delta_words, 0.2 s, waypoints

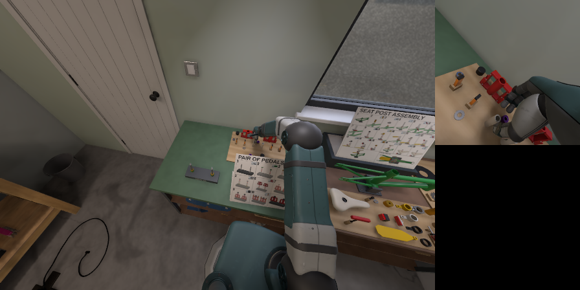R 255 758 642, 0 100 -1, 9 1 100, 30, tips 15 24 124, 23 69 125, 7 69 125. Base. Head 25 52. Camera 858, 0 79 62, 100 0 0

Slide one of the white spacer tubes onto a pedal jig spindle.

R right 17 down 5 away 9 cw 1 open 1t500500500i500500500m500501500 B500500500
